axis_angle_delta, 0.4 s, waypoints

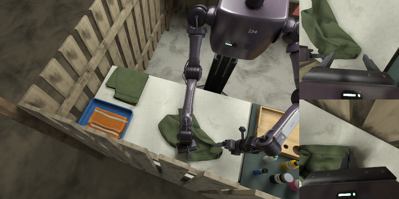R 657 -80 46, 30 19 -94, 53 -85 0, 4. L 554 106 104, 0 -43 -90, -14 89 -43, 90. Base. Camera 885 -120 1211, -39 -24 -89, -35 93 -9

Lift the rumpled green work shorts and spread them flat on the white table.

right position: -1.1 -1.1 5.8; rotation: 0.50 -0.86 -0.01 8.7; gripper: 0.6
left position: -0.7 1.3 4.4; rotation: -0.61 0.43 0.67 19.5; gripper: 10.1
base: 0.0 0.0 0.0
